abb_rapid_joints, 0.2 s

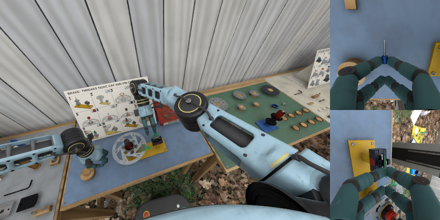R joints 81 -14 -115 22 -53 110 30, 435 -9 899, -66 -9 -75, -74 -9 66, 0, tips 18 -4 129, 19 7 130, -19 5 130, -19 -5 130. L joints 93 62 -124 120 -107 62 -22, 373 250 814, 0 0 -100, 11 -99 0, 5, tips 19 10 131, 19 -11 131, -19 -5 130, -19 5 130. Torso joints 706. Base. Camera 130 -15 1403, 64 -14 -76, -21 -98 0
T_ROB_R: MoveAbsJ [81.2,-14.5,-114.5,22.4,-52.9,110.3,29.7], vmax, fine, tool0;
T_ROB_R: g_MoveTo 0.0;
T_ROB_R: Set_thumb [18.1,-4.3,128.6];
T_ROB_R: Set_index [18.6,6.6,130.0];
T_ROB_R: Set_middle [-18.6,4.7,129.6];
T_ROB_R: Set_ring [-18.6,-4.8,129.5];
T_ROB_L: MoveAbsJ [92.6,62.4,-124.3,120.0,-106.5,62.0,-22.0], vmax, fine, tool0;
T_ROB_L: g_MoveTo 4.5;
T_ROB_L: Set_thumb [18.6,9.8,131.4];
T_ROB_L: Set_index [18.6,-11.0,131.5];
T_ROB_L: Set_middle [-18.6,-5.1,130.2];
T_ROB_L: Set_ring [-18.6,5.3,129.9];
Set_torso [706.1];
Set_base [0.0,0.0,0.0];

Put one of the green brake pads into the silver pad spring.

T_ROB_R: MoveAbsJ [86.8,-5.2,-114.5,43.3,-51.8,100.6,37.7], vmax, fine, tool0;
T_ROB_R: Set_thumb [18.1,15.9,116.5];
T_ROB_R: Set_index [19.6,-30.4,100.0];
T_ROB_R: Set_middle [-18.6,-28.8,103.0];
T_ROB_R: Set_ring [-18.6,28.6,102.9];
T_ROB_L: MoveAbsJ [92.6,62.5,-124.3,120.1,-106.6,62.0,-22.0], vmax, fine, tool0;
T_ROB_L: g_MoveTo 0.0;
T_ROB_L: Set_thumb [18.5,-5.2,124.4];
T_ROB_L: Set_index [16.6,15.0,116.5];
T_ROB_L: Set_middle [-18.6,14.0,119.1];
T_ROB_L: Set_ring [-18.6,-13.1,119.0];
Set_base [0.0,0.1,0.0];
